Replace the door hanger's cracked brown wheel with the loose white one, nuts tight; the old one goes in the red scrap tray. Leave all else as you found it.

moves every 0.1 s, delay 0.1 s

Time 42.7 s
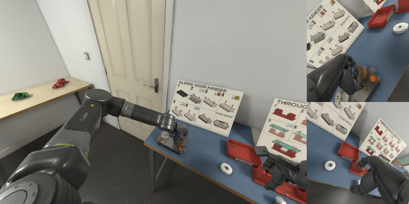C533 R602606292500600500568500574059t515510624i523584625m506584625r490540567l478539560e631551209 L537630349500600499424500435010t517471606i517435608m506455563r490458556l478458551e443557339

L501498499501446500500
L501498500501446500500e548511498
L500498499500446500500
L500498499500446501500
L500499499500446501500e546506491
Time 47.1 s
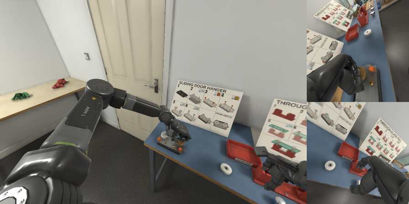C533 R602606292500600500568500574059t515510624i523584625m506584625r490540567l478539560e631552209 L537630349499600500400499505016t517475607i517432608m506456574r490460566l478461559e445547339

L500500500500533500500
L500499499500544500500
L500498499500552500500
L500499498500556500500
L500499498500557500500
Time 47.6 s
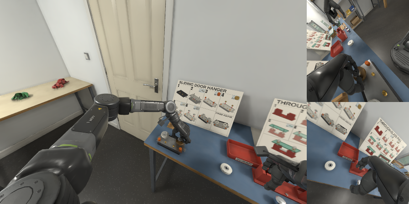C533 R602606292500600500568500574059t515510624i523584625m506584625r490540567l478539560e631552209 L537630349500600500423499564016t517475607i517432608m506456574r490460566l478461559e452563340

L500499498500558501500e563502491
L499499499500559501500
L500498499501556501500
L499499499501538502500
L499499500501516502500
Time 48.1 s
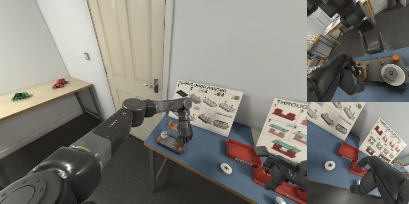C533 R601606292500600500568500574059t515510624i523584625m506584625r490540567l478539560e631552209 L537630348502600499514501599016t517475607i517432608m506456574r490460566l478461559e480565335

Lt500499499
hold
hold
hold
hold
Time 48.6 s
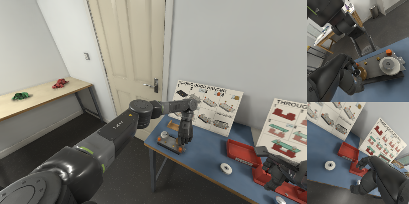C533 R601606292500600500568500574059t515510624i523584625m506584625r490540567l478539560e631552209 L537630348500600499527501596016t517475606i517432608m506456574r490460566l478461559e485565333

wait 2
Li500505500
L498499500500498500500
L499499500500496500500i501505500
L499499500501491499500i500501500e493497504
L499500500501475499500t500497499i500503498r500499499
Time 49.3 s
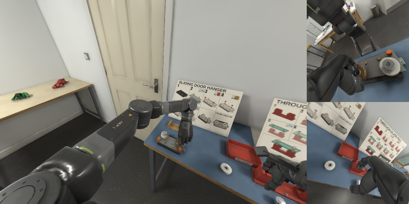C533 R601606292500600500568500574059t515510624i523584625m506584625r490540567l478539560e631552209 L537630348499600500525500597014t517475606i517435608m506456574r490460566l478461559e484566334

L498500501501457499500t501493498i501505497m500500497r500500497l501500497
L498499501500448499500t501492498i501508496e448501514
L498499500499446499500m500500497r500500497
L498499500500446499500t501493498m500500497r500500497l501499498e444495507
L498499499500446499500m500500497l501499498
